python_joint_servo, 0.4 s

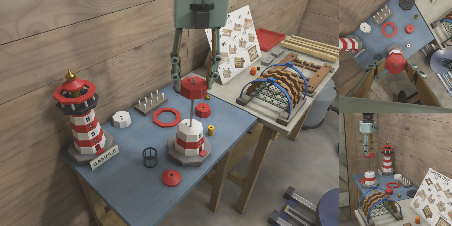R joints -40 45 79 0 57 -95, 717 584 298, 0 -1 -100, -70 -71 1, 74. Torso joints 179. Camera 375 1061 664, 52 -57 -64, -74 -67 0
arm.servo_j([-0.706, 0.777, 1.380, -0.006, 0.993, -1.652])
arm.gripper.move(0.074)
torso.move(0.179)

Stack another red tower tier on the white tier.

arm.servo_j([-0.706, 0.849, 1.435, -0.006, 0.861, -1.651])
arm.gripper.move(0.054)
